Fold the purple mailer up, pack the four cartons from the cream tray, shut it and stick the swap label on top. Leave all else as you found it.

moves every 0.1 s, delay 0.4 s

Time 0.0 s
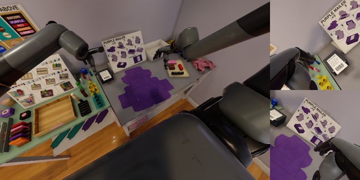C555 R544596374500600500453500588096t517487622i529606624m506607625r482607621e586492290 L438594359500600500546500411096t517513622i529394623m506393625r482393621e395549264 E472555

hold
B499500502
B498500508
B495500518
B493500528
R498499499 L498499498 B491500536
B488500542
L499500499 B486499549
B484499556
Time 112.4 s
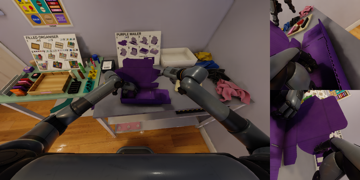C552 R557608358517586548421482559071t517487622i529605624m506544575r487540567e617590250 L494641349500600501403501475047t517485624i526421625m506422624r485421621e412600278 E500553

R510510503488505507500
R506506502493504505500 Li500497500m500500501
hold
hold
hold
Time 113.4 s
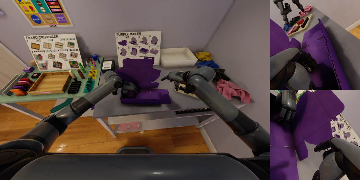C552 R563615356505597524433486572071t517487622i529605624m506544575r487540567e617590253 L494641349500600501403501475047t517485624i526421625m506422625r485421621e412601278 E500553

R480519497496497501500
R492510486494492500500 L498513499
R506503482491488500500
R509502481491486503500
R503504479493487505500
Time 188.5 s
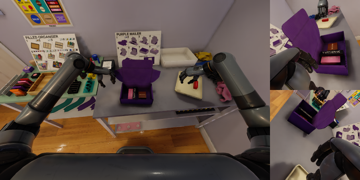C552 R599615362505599514406500533029t517524624i526569625m506569625r485569621e617583264 L460608348510598486416500445047t517485623i526422624m506421625r485421621e395590268 E500553

R539519515504503498500
R522524509502502499500
R507523503
R500515500
hold
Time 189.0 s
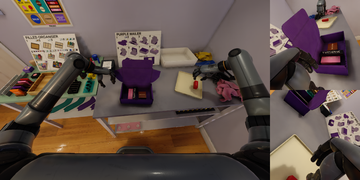C552 R626619372508597521408499540029t517524624i526569625m506569625r485569621e615578274 L460608348510599486416500445047t517485623i526422624m506421625r485421621e394590268 E500553

L500500499
hold
hold
hold
R501500499 L500500500
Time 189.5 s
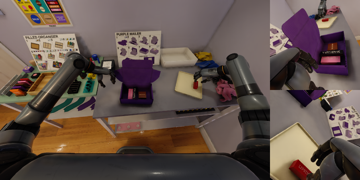C552 R630627373509597522409499541029t517524624i525569625m506569625r485569621e613579276 L460608348510598486416500445047t517485623i526422624m506421625r485421621e395590268 E500553

hold
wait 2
R500504500t500496500i500504500m500504500r500504500
R500510500t500494500i501507500m500507500r499507500
R500515500
R500517500
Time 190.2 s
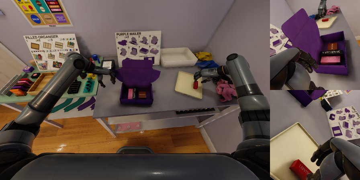C552 R630627373509597522409500541029t517524624i525569625m506569625r485569621e613579275 L460608348510598486416500445047t517485623i526422624m506421625r485421621e394590268 E500553

R499518500
R499517500
R499512500
R499507500
R500503500
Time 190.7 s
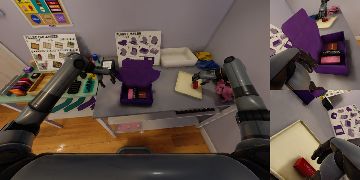C552 R630634373509597522409500541041t517518624i526576625m506576625r485576621e611581277 L460608348510598486416500445047t517485623i526422624m506421625r485421621e394590268 E500553

R500501500
hold
hold
Rt500506500i500496500m500496500r500497500
Rt500508500i499494500m500494500r500495500
